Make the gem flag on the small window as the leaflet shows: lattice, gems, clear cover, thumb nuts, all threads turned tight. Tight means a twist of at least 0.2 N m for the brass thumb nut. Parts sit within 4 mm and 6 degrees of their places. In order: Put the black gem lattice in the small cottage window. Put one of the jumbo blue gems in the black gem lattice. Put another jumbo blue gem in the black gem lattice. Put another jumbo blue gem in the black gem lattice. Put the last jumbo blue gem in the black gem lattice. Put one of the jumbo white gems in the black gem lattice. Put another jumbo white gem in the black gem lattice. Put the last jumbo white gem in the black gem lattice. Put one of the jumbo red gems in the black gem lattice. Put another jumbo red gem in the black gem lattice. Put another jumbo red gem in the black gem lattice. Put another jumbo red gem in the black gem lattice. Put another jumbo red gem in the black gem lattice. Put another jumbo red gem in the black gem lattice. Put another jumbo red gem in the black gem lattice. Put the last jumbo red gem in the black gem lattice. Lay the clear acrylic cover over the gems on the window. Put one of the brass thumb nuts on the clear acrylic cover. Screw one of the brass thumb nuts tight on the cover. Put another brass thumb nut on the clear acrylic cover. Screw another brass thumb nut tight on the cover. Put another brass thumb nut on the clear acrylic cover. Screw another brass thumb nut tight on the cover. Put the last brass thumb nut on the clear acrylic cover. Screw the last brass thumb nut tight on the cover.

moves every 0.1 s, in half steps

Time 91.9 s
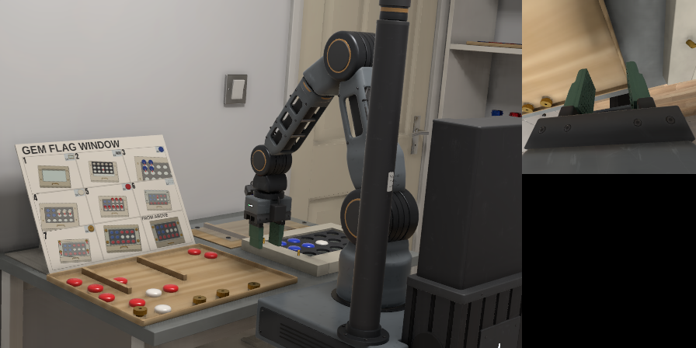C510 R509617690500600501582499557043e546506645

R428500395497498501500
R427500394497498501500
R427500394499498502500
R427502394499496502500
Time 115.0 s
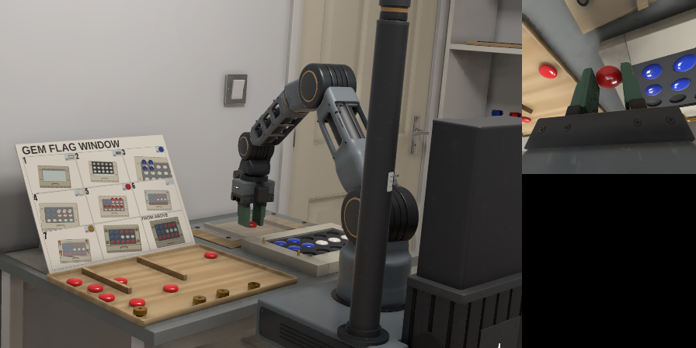C510 R506616739499600500584501555031e536523673

R612500552
R610500551
R610502551
R599508546
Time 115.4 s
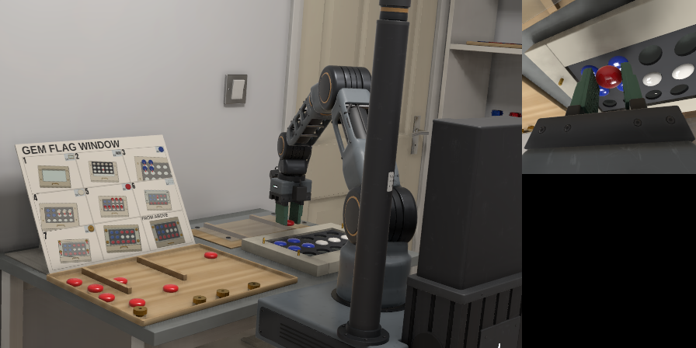C510 R530617750499600500584501555031e546524678

R582516540
R556520528
R535520516
R514512507
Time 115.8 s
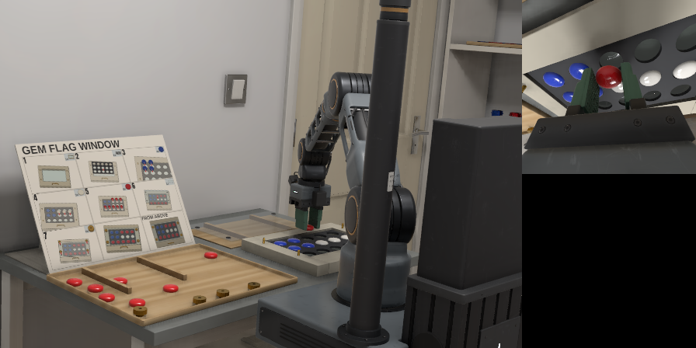C510 R541621755500600500584500555031e552527683

R505504503
hold
hold
R498514499
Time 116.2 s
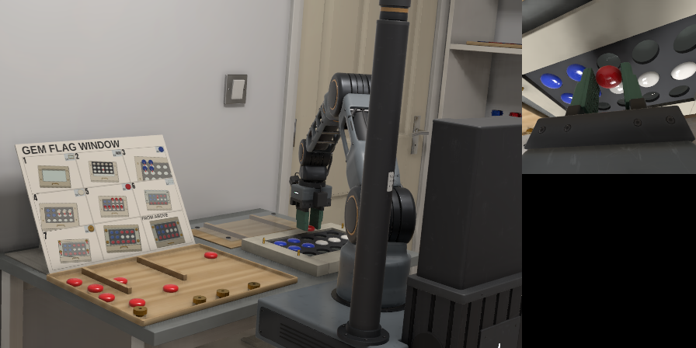C510 R541621755500600500584500555031e552528683

R498528499
R499530502
R500522500500500500510
R500512500502500501505
